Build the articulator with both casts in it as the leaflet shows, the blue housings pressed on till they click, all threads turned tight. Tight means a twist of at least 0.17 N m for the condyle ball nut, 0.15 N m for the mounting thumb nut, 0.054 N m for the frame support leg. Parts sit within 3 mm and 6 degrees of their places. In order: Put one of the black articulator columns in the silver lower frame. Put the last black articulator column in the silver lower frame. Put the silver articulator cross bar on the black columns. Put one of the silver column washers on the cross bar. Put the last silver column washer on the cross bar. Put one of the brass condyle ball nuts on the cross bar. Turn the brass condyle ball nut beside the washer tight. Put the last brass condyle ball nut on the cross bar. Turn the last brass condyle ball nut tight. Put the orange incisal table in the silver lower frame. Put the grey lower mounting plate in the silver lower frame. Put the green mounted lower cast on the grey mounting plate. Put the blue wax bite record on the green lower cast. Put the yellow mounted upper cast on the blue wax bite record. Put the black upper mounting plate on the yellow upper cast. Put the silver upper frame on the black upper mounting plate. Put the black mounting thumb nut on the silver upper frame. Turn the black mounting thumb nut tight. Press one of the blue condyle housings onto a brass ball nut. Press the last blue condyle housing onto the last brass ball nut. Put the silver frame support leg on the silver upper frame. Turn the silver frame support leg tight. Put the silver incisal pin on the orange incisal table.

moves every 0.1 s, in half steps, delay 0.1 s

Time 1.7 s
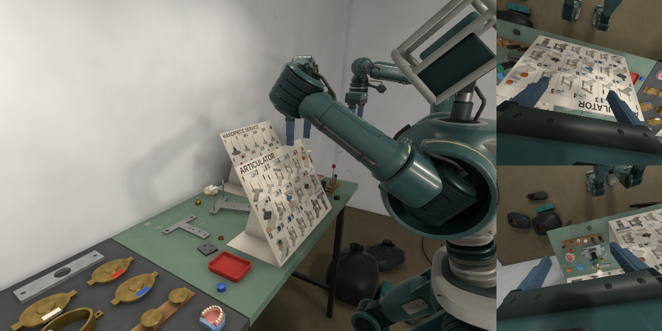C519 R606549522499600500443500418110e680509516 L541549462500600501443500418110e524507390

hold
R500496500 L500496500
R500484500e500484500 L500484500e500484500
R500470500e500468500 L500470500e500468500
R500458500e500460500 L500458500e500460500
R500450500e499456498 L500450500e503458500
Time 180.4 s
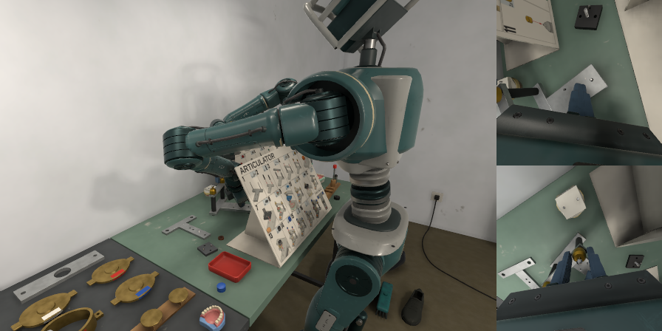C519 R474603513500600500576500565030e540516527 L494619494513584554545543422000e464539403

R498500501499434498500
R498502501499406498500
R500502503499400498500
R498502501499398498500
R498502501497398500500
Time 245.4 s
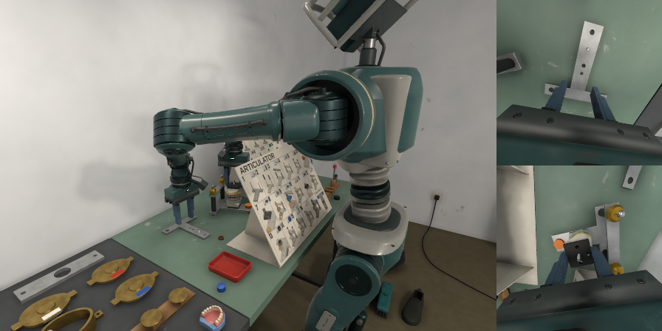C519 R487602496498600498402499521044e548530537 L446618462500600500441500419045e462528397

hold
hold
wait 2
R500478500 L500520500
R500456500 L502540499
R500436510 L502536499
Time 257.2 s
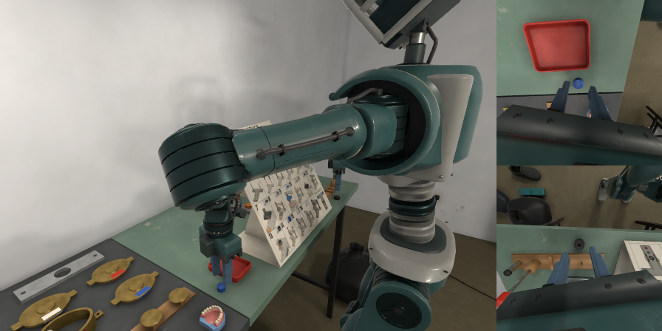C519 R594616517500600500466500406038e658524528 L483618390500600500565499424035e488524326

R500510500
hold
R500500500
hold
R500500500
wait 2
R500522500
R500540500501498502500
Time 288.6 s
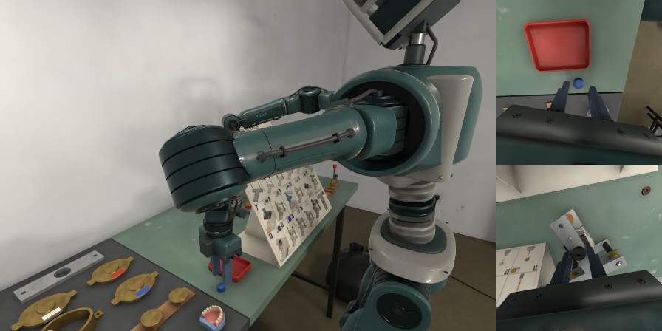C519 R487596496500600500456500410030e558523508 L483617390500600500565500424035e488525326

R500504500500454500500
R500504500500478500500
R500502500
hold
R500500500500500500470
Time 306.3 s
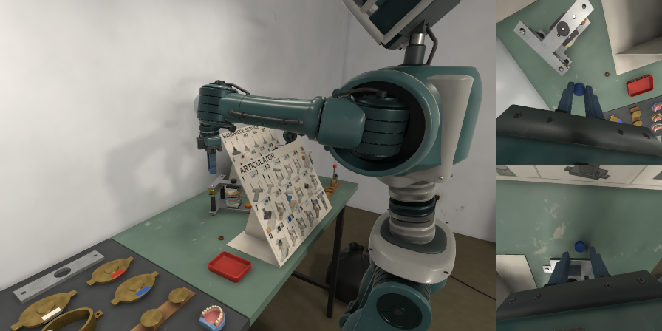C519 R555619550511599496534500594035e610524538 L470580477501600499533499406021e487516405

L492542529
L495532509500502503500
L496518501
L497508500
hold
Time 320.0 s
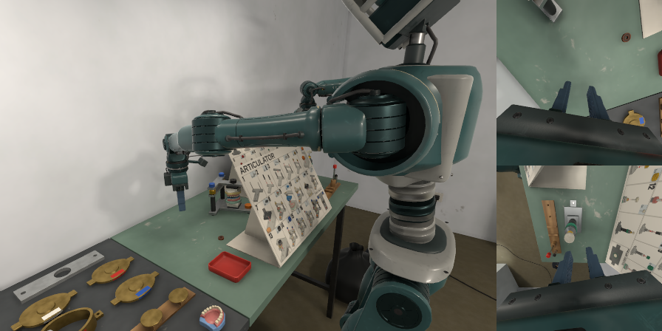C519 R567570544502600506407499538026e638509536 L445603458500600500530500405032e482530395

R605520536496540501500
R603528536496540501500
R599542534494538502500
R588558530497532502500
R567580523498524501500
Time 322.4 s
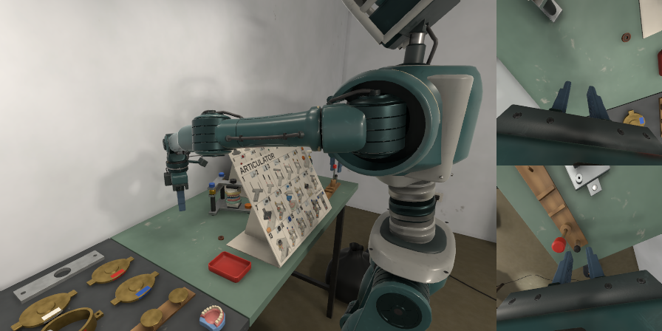C519 R604610556500600500435500576026e664523524 L445603458500600500530500405032e482530395

R505526493
R502526499
R501524502
R500520500
hold
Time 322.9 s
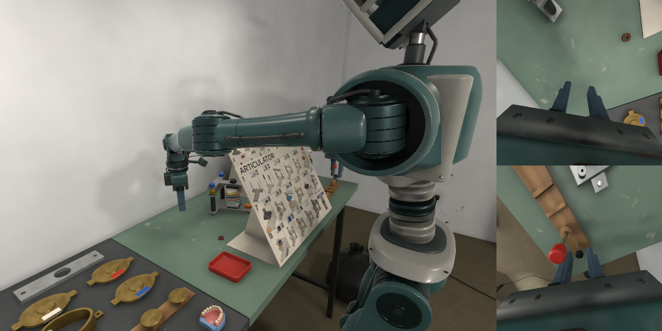C519 R605617555500600500435500576026e662523526 L445603458500600500530500405032e482530395

hold
R500500500500500500474
hold
hold
hold
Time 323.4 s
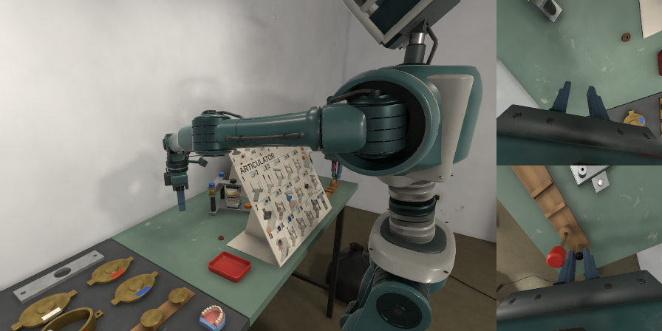C519 R605617555500600500435500576013e662523526 L445603458500600500530500405032e482530395

hold
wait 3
R500480500
R500460500
R500446500
R500436500
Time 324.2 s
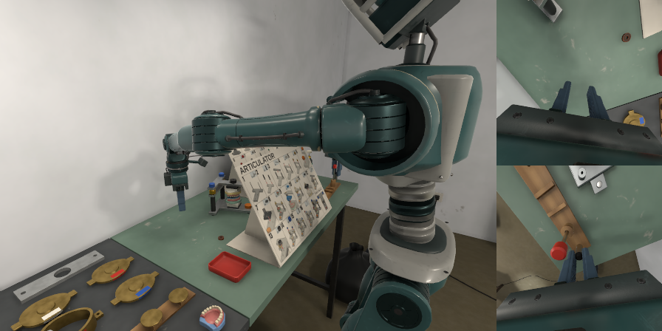C519 R605611555500600500435500576013e665524524 L445603458500600500530500405032e482530395

R499418498
R492402496499496498500
R476398486499486498500
R457400475500474500500
R437414463499460498500
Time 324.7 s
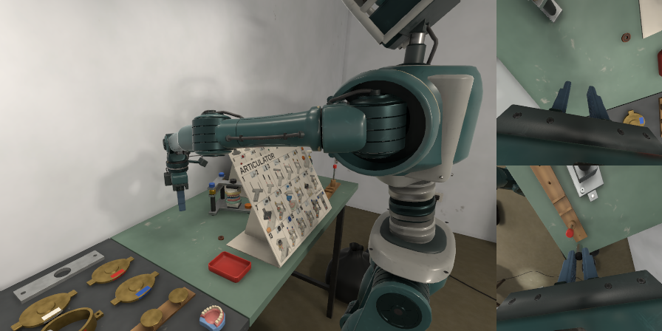C519 R603589554500600500432500573013e669524521 L445603458500600500530500405032e482530395

R422426457499452498500
R413440452499448498500
R408450448498442501500
R406460447498440501500
R404466446500440500500
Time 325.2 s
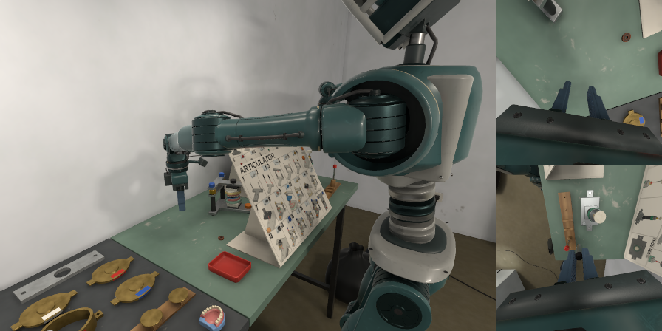C519 R581570542500600500406500535013e654518530 L445603458500600500530500405032e482530395

R401472443500440500500e402460527
R401478443498440501500
R402482445498440501500
R398488443498438501500
R398494443498436501500
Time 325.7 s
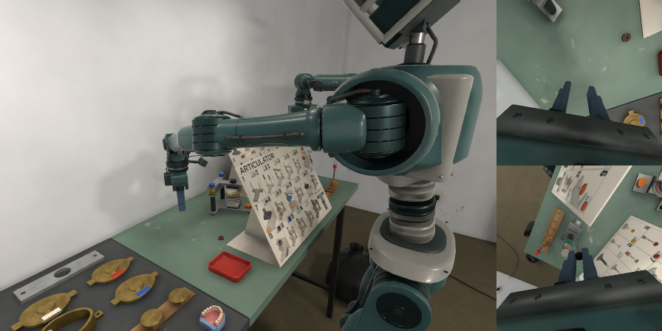C519 R553562527500600500403500477013e627509537 L445603458500600500530500405032e483530395

R398498443500438500500e390484488
R398502443500438500500e390484478
R400506442498438501500
R401514443498438501500
R402520445500440500500
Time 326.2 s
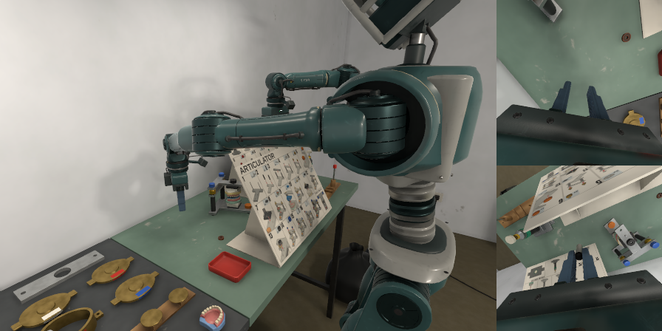C519 R525562511501600500434500425013e596505533 L445603458500600500530500405032e482530395

R402532445500440500500
R408544448498442501500
R420558457500450503500
R434570465500460503500
R462562481500478503500
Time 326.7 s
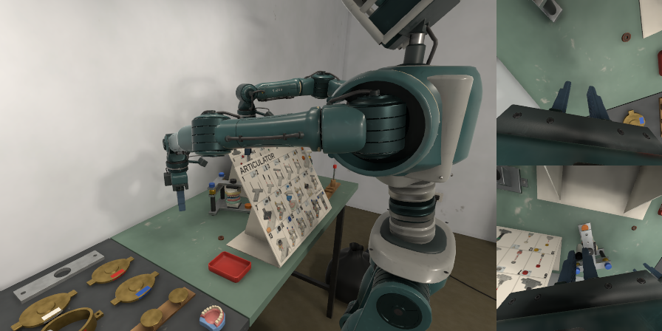C519 R499572497501600500483500401013e569512520 L445603458500600500530500405032e482530395

R486546496501492502500
R500526503
R501514502500500500500
hold
hold
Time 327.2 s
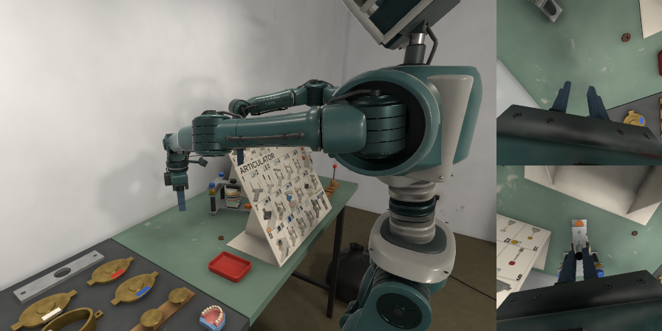C519 R494583494500600500494500400013e565518516 L445603458500600500530500405032e482530395

hold
Re498482497
R500500500e498466494
Re494458489
R500500500e493452485
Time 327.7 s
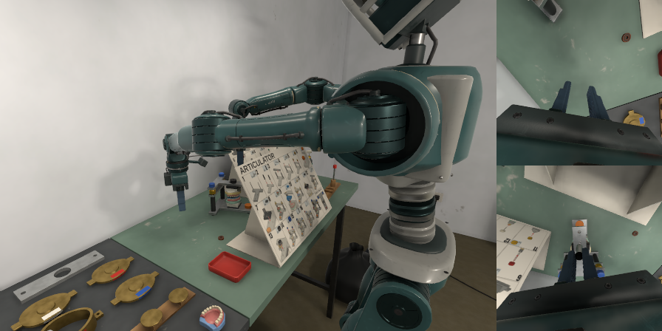C519 R494583494500600500494500400013e564514515 L445603458500600500530500405032e482530395

Re493452482
Re495456481
Re493460478
Re494468479
hold
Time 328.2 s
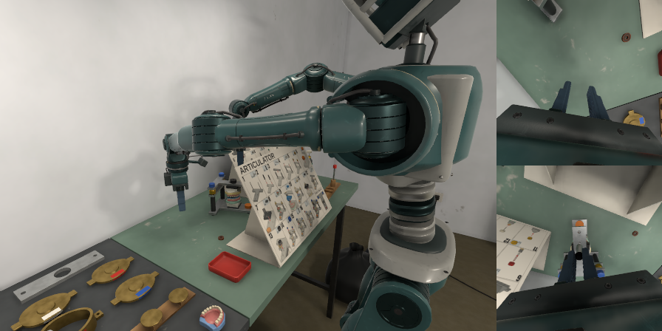C519 R494583494500600500494500400013e562502510 L445603458500600500530500405032e483530395

hold
hold
R498512501
R497522500
R499524498e497522505
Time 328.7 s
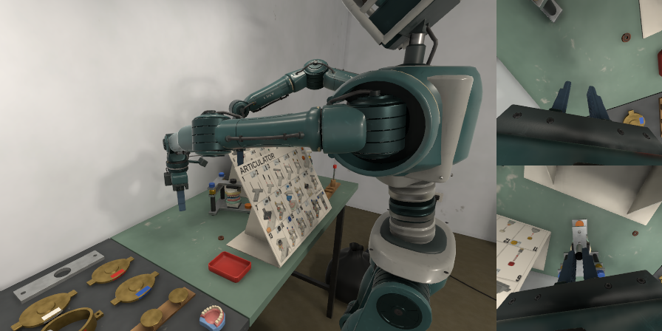C519 R494584494500600500494500400013e561501509 L445603458500600500530500405032e482530395

R500518500e500524510
R501516502e502520509
R500516500e499520506
R500510500e500512503
R498506501
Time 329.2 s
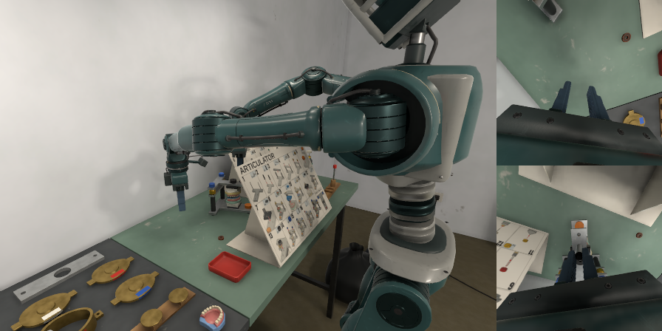C519 R494589494500600500494500400013e561507510 L445603458500600500530500405032e483530395

hold
hold
R498504501501546502500
R498504501501594502500
R498504501501610502500e494484489
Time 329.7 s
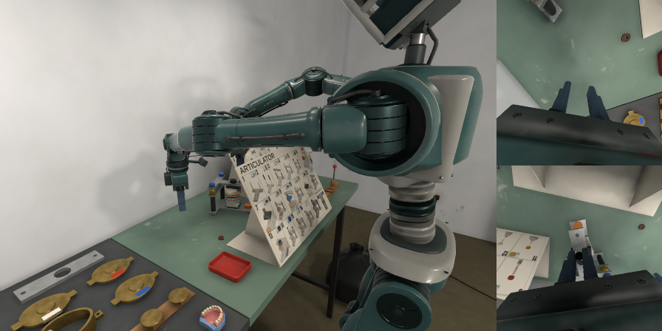C519 R494589494500600500470500405013e561507510 L445603458500600500530500405032e482530395

R498504501501610502500
R498504501503612500500e498500497
R498504501503612500500
R498504501501612502500e500500500
R498504501501610502500
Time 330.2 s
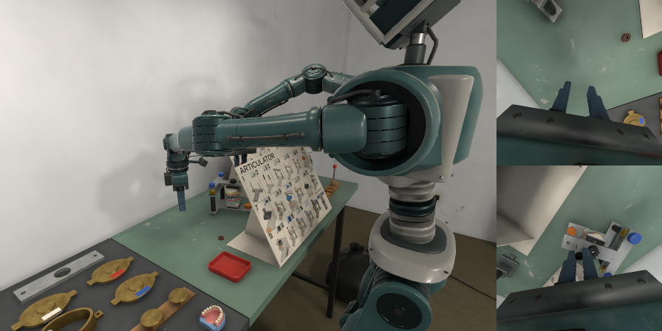C519 R494590494500600500402500480013e561504509 L445603458500600500530500405032e482530395

R498504501503610500500e496498495
R498504501503612500500e498506501
R497504500501612502500
R497504500501612502500e500502500
R497504500503612500500
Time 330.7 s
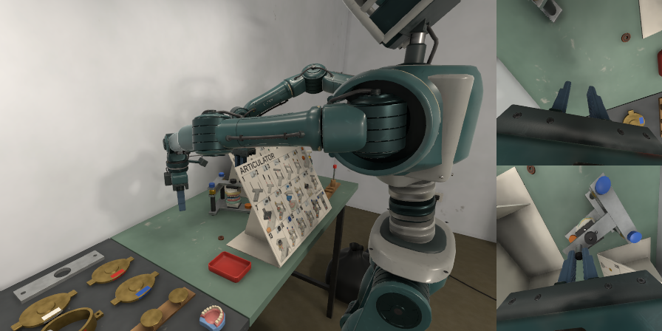C519 R494590494500600499434501575013e560504509 L445603458500600500530500405032e482530395

R498504501503610500500
R497504500501612502500e498504501
R497504500502612503500
R497504500503612500500e498508501
R497504500503612500500
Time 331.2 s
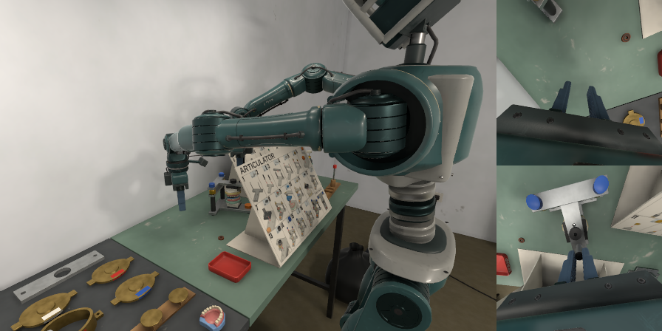C519 R494590494500600500533501594013e560504508 L445603458500600500530500405032e482530395

R498504501501612502500
R498504501501612502500e498504501
R498504501503610500500
R498504501503610500500e498500497
R498504501503612500500e496504498
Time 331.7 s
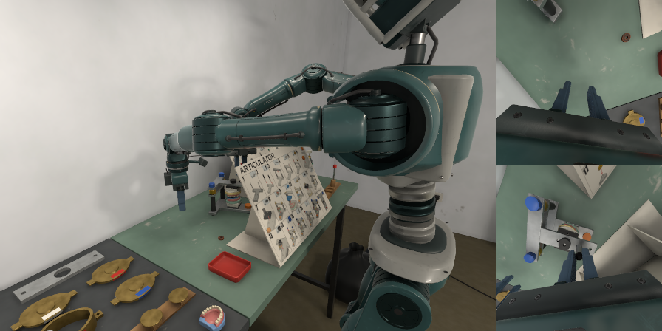C519 R494590494500600499598500518013e561504509 L445603458500600500530500405032e482530395

R498504501503612500500
R498504501501612502500
R498504501500604500500
R498504501500566500500
hold
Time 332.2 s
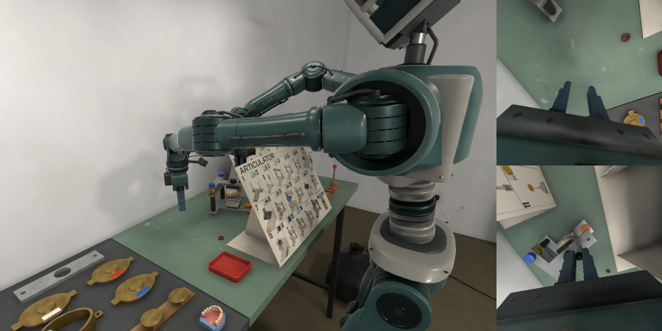C519 R494590494500600499567500426013e560502507 L445603458500600500530500405032e482530395

hold
hold
R498504501502500499510
R498504501502500499506
hold
hold
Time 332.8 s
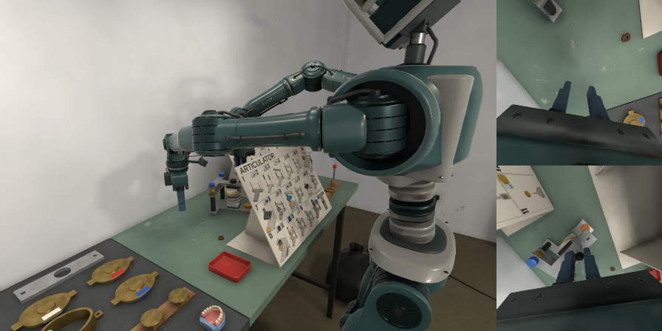C519 R494590494501600500566500425023e559502507 L445603458500600500530500405032e482530395

R500498500500492500500
R500496500500478500500
R500498500500452500500
R500500500500418500500
R500500500497400500500
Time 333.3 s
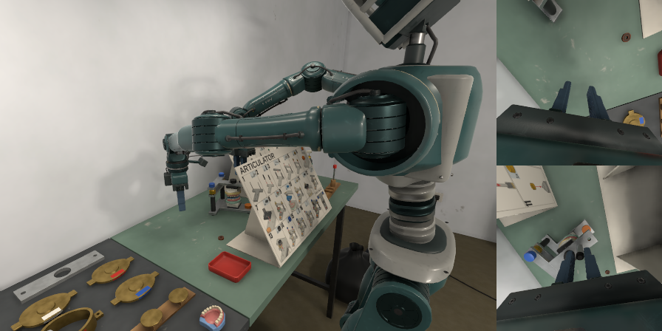C519 R494590494500600500585500447019e560503508 L445603458500600500530500405032e482530395

R501500502497394500500
R500500500499392498500
R502500499500392500500
R500500500500394500500
R500500500499392498500
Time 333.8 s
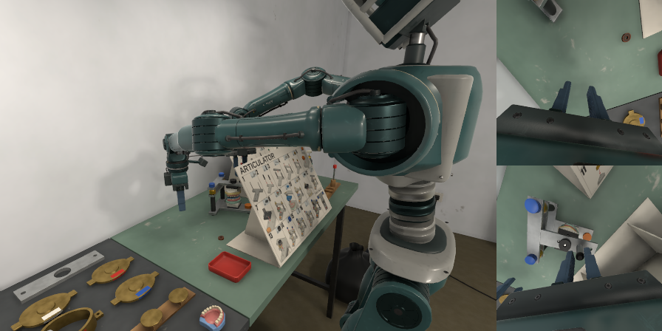C519 R494590494500600500594500535019e561507510 L445603458500600500530500405032e482530395

R500500500499392498500
R498500501497392500500e504506505
R500500500497394500500
R500500500500394500500
R500500500500392500500
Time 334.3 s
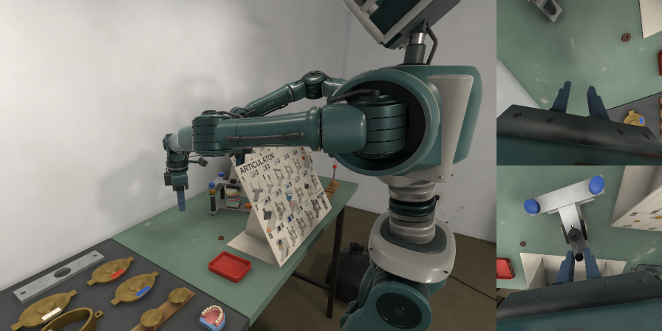C519 R494590494500600500519500598019e562510512 L445603458500600500530500405032e482530395

R499500498499394498500
R500500500499392498500
R500500500499392498500
R500502500499394498500
R500500500499392498500
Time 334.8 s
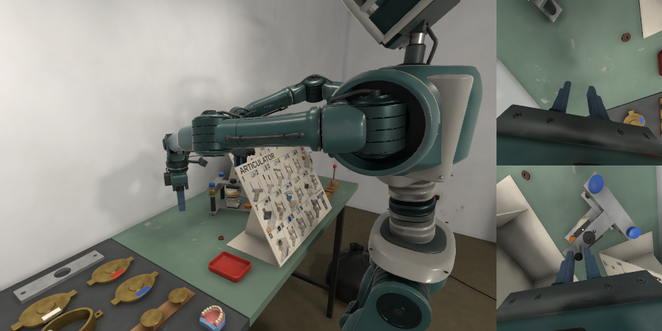C519 R494590494500600500419500558019e563514513 L445603458500600500530500405032e482530395

R500500500497392500500e502504503
R500500500497394500500
R500500500500392500500
R500500500500392500500
R500500500499392498500
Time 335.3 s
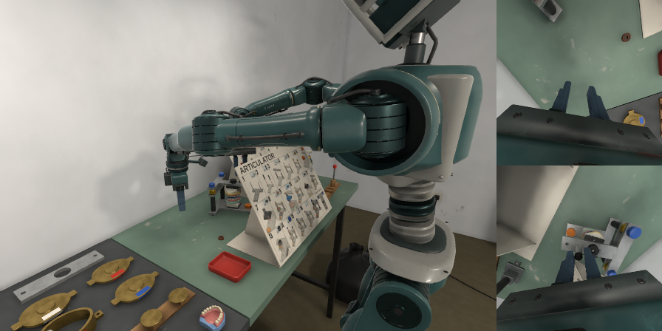C519 R494590494500600500405500470019e563515514 L445603458500600500530500405032e482530395

R500500500499392498500
R500500500499394498500
R500500500499394498500
R500500500500418500500e500498500
R500500500500462500500
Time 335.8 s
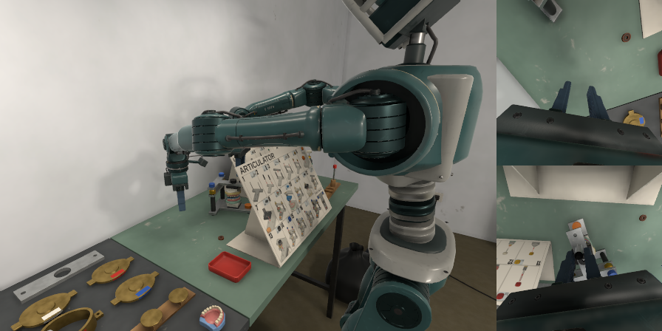C519 R494590494500600500484500401019e563517514 L445603458500600500530500405032e483530395

R500500500500490500500
hold
R500500500500500500481
hold
hold
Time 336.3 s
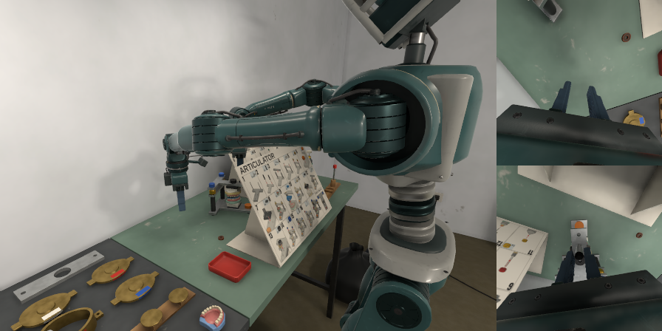C519 R494590494500600500494500400018e563517514 L445603458500600500530500405032e483530395

hold
R500500500500524500500
R500500500500566500500
R500500500501594502500
R500500500501600502500
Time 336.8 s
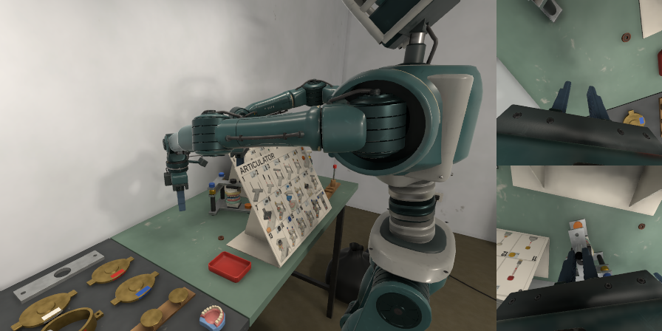C519 R494590494500600500471500404013e563517514 L445603458500600500530500405032e483530395

R500500500501602502500
R500500500500602500500e498490497
R499500498502602499500
R498500501503602500500
R498500501503602500500
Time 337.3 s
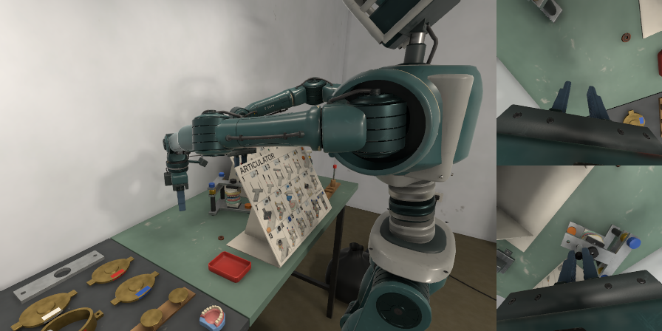C519 R494590494500600499404500470013e563515514 L445603458500600500530500405032e483530395

R498500501501602502500
R497502500501604502500
R497500500501604502500e495486494
R497500500503602500500
R497500500503602500500
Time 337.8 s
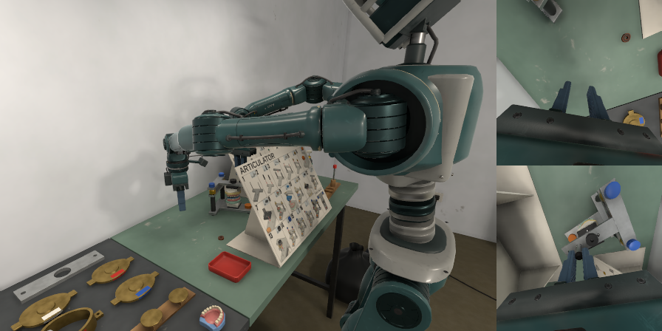C519 R494590494500600499423501563013e563513513 L445603458500600500530500405032e483530395

R497500500502602503500
R497500500502602503500
R496500501501602502500
R496500501503602500500
R496500501504602502500
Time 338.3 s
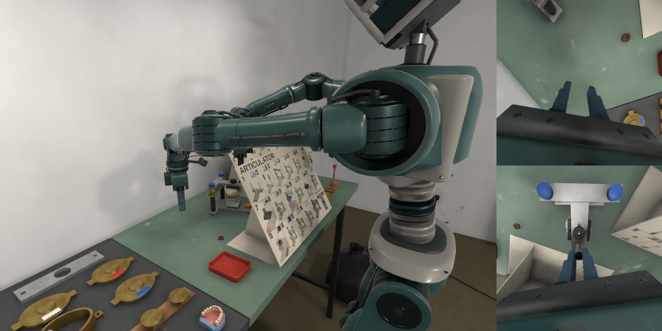C519 R494590494501600499519501598013e562511512 L445603458500600500530500405032e482530395

R496502501504602502500e495484491
R498502501503602500500
R497500502503602500500
R497500502503602500500
R497502502503604500500
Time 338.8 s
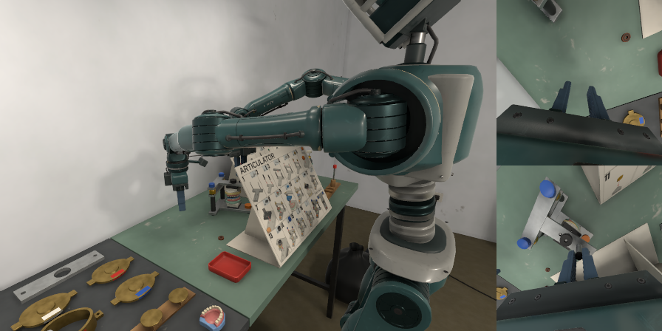C519 R494590494500600499588500548013e561508511 L445603457500600500530500405032e483530395

R498502501503602500500
R500502503503600500500e496482488
R500500503503602500500
R500500503503604500500 L500500500
R498500501503580500500
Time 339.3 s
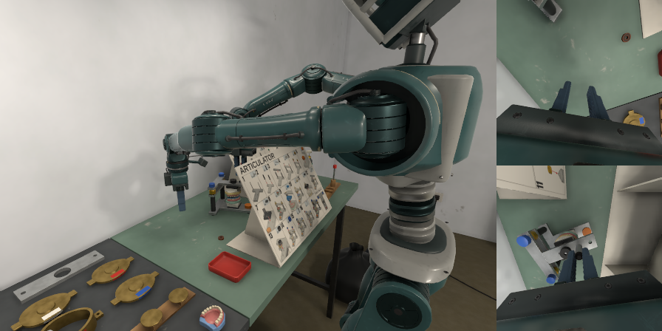C519 R494590494500600499589499454013e560504508 L445603458500600500530500405032e482530395

R498500501503538500500
hold
hold
R498500501500498500510
R498500501500498500506
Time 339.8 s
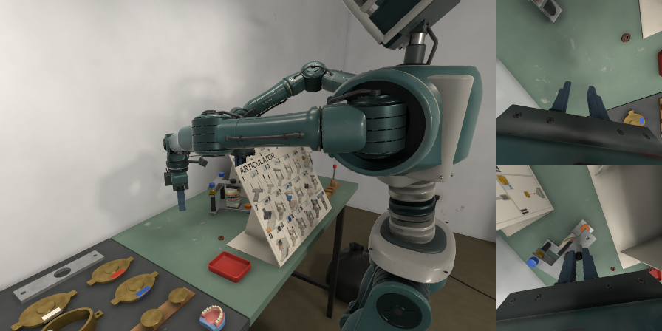C519 R494590494500600500566500425013e560502507 L445603458500600500530500405032e482530395

hold
hold
R502500499500494500500
R502500499500458500500
R500500500500418500500
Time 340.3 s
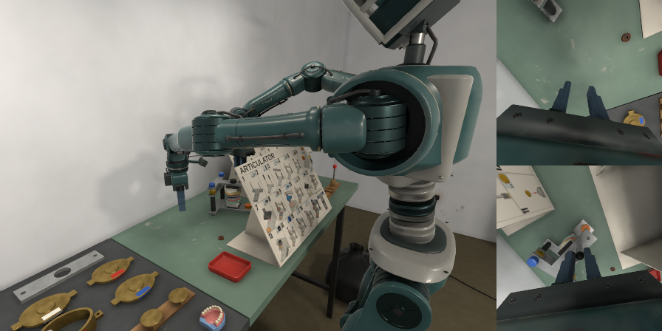C519 R494590494500600500568500426019e560503507 L445603458500600500530500405032e482530395

R500502500497400500500
R501502502497398500500
R500500500500398500500
R500500500500398500500
R500500500499398498500
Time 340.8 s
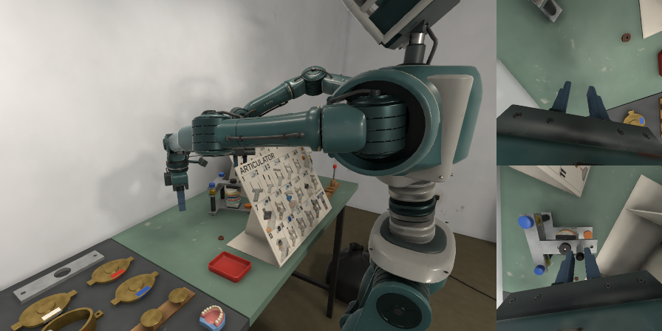C519 R494590494500600500600500507019e561506510 L445603458500600500530500405032e482530395

R500500500499398498500
R500500500499398498500
R500500500499398498500e501504502
R500500500499398498500
R499500498498398501500
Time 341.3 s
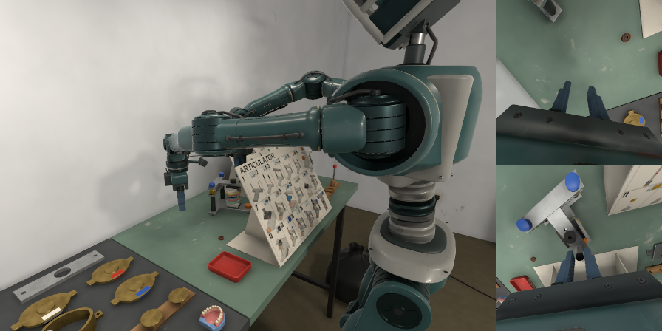C519 R494590494501600500541500591019e561510511 L445603458500600500530500405032e482530395

R500500500498396501500
R501500502499398498500
R498500501499398498500
R499500498499396498500
R500500500499398498500
